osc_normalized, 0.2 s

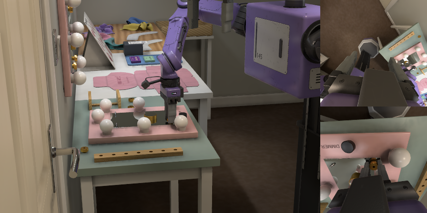R 361 -273 49, 0 0 -100, 7 100 0, 25. L 420 180 453, 0 0 -100, 46 -89 0, 94. Base. Camera 968 1364 662, -31 -90 -31, -94 33 -2

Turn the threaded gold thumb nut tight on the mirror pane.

[0.000, 0.000, 0.000, -0.001, -0.002, -0.666, 0.99, 0.000, 0.000, 0.000, 0.000, 0.000, 0.000, -1.00, 0.000, 0.000, 0.000]
